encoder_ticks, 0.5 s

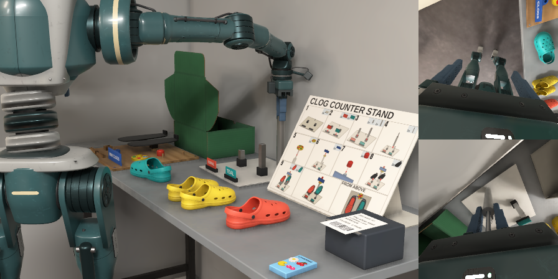R joints 87 69 -107 44 -76 76 -125, 428 -661 974, 0 1 -100, -99 -13 0, 25. L joints 107 24 -100 132 -81 78 -75, 272 50 1077, 0 0 -100, 0 -100 0, 110. Torso joints 491. Base. Camera -1431 -455 1294, 98 1 -21, 1 -100 -1
3033,2836,834,2547,1185,2907,631,25,3264,2326,908,3550,1132,2931,1197,110,491,0,0,2048

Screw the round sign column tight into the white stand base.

3031,2832,825,2542,1194,2901,1258,22,3260,2325,903,3550,1125,2928,1199,110,494,0,0,2048
